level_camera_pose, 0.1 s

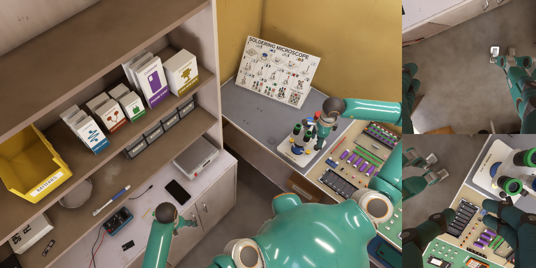R 389 1060 624, -1 100 0, 22 0 98, 34, tips 0 -26 145, 12 25 146, -12 25 146. L -196 1147 291, 0 100 0, 94 0 33, 126, tips 0 75 145, 12 -74 147, -12 -74 147. Base. Camera 1350, -8 84 54, 100 9 0
R597765406499600500522500598034t500500500i500500500m500500500 L451787323500600500594500533126t500500500i500500500m500500500 B500500500

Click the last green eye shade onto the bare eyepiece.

done
